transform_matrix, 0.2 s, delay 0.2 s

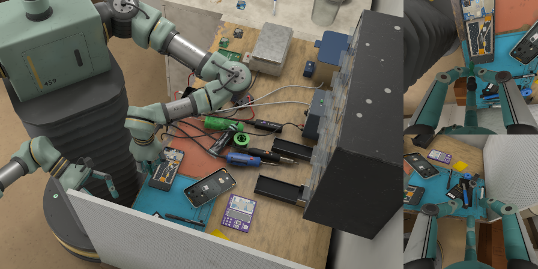R 411 -30 141, 71 50 -50, 49 -86 -15, 36, tips 0 -26 146, 23 13 147, -22 12 146. L 331 129 97, 0 0 -100, 44 90 0, 6, tips 0 14 146, 9 -5 147, -8 -3 146. Base. Camera 1015 -79 1259, -50 29 -82, 48 87 1
right matrix: 0.505 0.494 0.708 0.411 0.143 -0.857 0.496 -0.030 0.851 -0.149 -0.503 0.141; gripper: 0.036; thumb: 0.000 -0.026 0.146; index: 0.023 0.013 0.147; middle: -0.022 0.012 0.146
left matrix: -0.898 0.440 0.002 0.331 0.440 0.898 -0.002 0.129 -0.003 0.000 -1.000 0.097; gripper: 0.006; thumb: 0.000 0.014 0.146; index: 0.009 -0.005 0.147; middle: -0.008 -0.003 0.146
base: 0.000 0.000 0.000

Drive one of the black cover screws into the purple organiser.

right thumb: 0.000 -0.025 0.146; index: 0.022 0.013 0.146
left matrix: -0.821 -0.572 0.002 0.333 -0.572 0.821 0.002 0.128 -0.003 0.000 -1.000 0.097; gripper: 0.034; thumb: 0.001 -0.020 0.121; index: -0.021 0.021 0.116; middle: 0.018 0.018 0.122
